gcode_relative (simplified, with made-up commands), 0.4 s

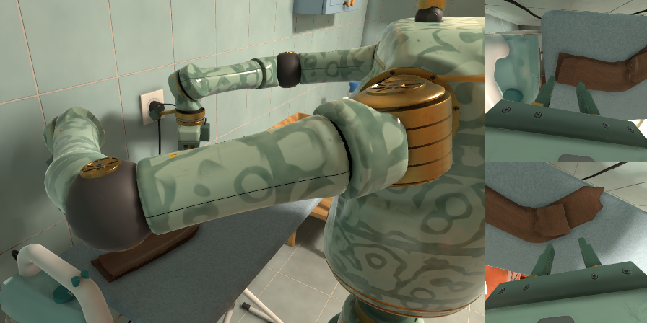R 500 -15 999, 0 -1 -100, 46 -89 1, 48. L 528 256 975, -1 -9 -100, -31 -95 9, 42. Base. Camera 41 662 1416, 38 -81 -44, -90 -44 3

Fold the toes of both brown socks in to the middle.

T1 G91 G1 X0.4 Y-5.1 Z0.1 A0.2 B-0.2 C0.6 S51.6
